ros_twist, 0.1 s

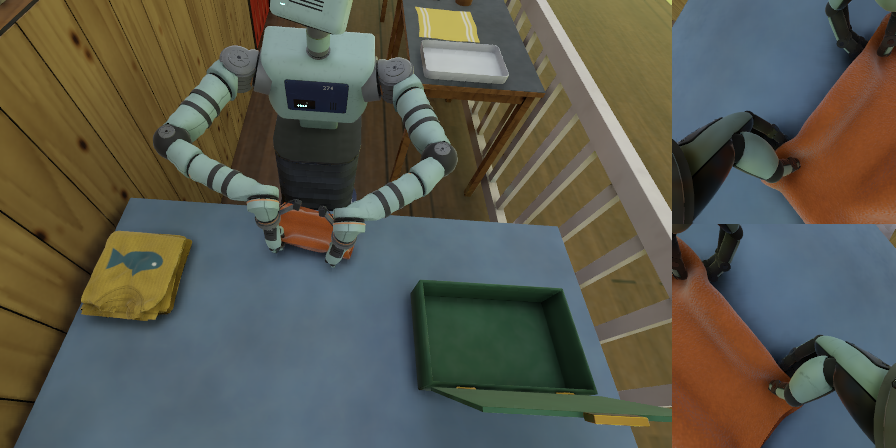R 512 -76 826, -51 11 -86, 86 -4 -51, 7, tips 14 32 103, 18 50 105, 3 52 104. L 546 86 826, -51 10 -85, -80 31 52, 7, tips 14 -30 104, 19 -49 105, 4 -50 104. Base. Camera 996 62 1697, -53 2 -85, -4 100 5

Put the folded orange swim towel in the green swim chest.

right_twist: {linear: {x: -0.005, y: 0.001, z: 0.077}, angular: {x: -0.06, y: -0.15, z: 0.09}}
right_gripper: {position: 0.000}
right_thumb: {thumb_x: 0.000, thumb_y: 0.000, thumb_z: 0.000}
right_index: {index_x: 0.000, index_y: 0.000, index_z: 0.000}
right_middle: {middle_x: 0.000, middle_y: 0.000, middle_z: 0.000}
left_twist: {linear: {x: -0.007, y: 0.001, z: 0.076}, angular: {x: -0.05, y: -0.13, z: 0.04}}
left_gripper: {position: 0.000}
left_thumb: {thumb_x: 0.000, thumb_y: 0.000, thumb_z: 0.000}
left_index: {index_x: 0.000, index_y: 0.000, index_z: 0.000}
left_middle: {middle_x: 0.000, middle_y: 0.000, middle_z: 0.000}
cmd_vel: {linear: {x: 0.000, y: 0.000}, angular: {z: 0.00}}
